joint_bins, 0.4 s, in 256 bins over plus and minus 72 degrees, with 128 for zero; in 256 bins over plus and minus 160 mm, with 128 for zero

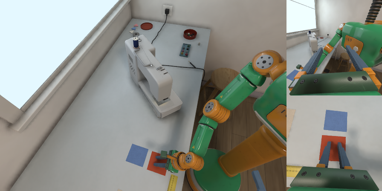R joints 35 1 -55 49 -7 -71 -86, 460 -148 16, 43 -39 -82, -68 -74 0, 22. L joints 54 50 -38 93 -29 90 -56, 283 65 423, -44 -89 -9, -88 42 20, 80. Torso joints 845. Camera 558 3 810, -19 -55 -81, -92 40 -5

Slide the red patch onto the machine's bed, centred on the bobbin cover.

128 127 128 125 127 131 129 52 128 128 128 127 128 128 128 255 128
